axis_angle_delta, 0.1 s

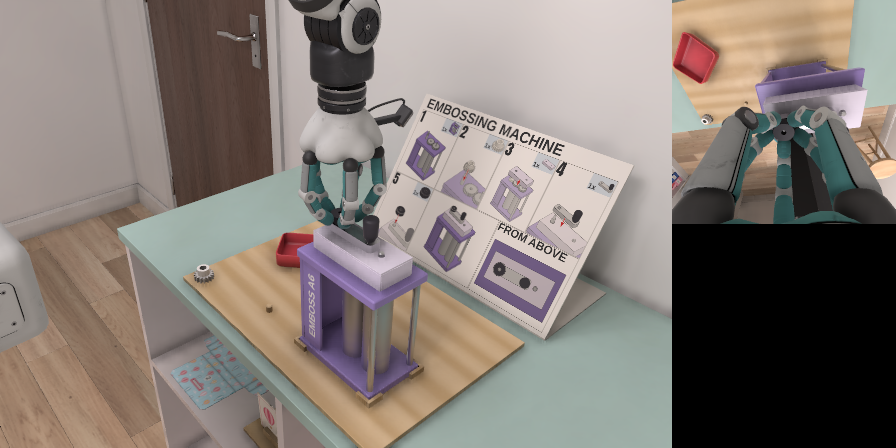R 574 -8 246, 0 0 -100, -92 -40 0, 24, tips 0 -20 148, 19 -6 147, 11 16 147, -12 16 147, -19 -7 147. Base. Camera 74 -512 653, 60 61 -52, 72 -69 1

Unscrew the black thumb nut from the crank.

position: 0.0 0.0 -0.1; rotation: 0.00 0.00 1.00 22.3; gripper: 0.8; thumb: 0.0 1.3 -0.7; index: -1.6 0.5 -0.8; middle: -0.8 -1.2 -0.9; ring: 1.0 -1.4 -0.9; little: 1.5 0.6 -0.9
